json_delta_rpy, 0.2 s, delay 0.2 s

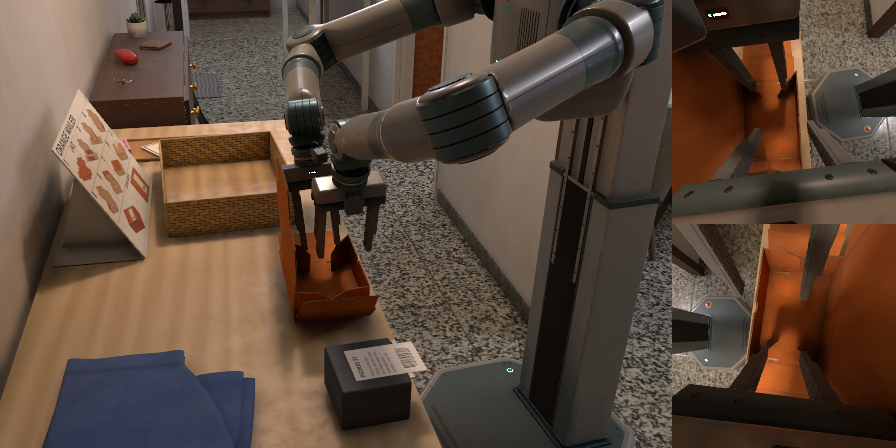R 510 -36 68, -7 21 -98, 99 -10 -9, 57. L 490 68 107, -3 -28 -96, -100 1 2, 84. Base. Camera 846 1262 788, -24 -86 -45, -96 27 0

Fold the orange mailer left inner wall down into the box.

{"right": {"grip": 0.46}, "left": {"position": {"x": 3.9, "y": 20.1, "z": 6.2}, "rotation": {"roll": 0.0, "pitch": 2.6, "yaw": 7.4}, "grip": 0.52}}
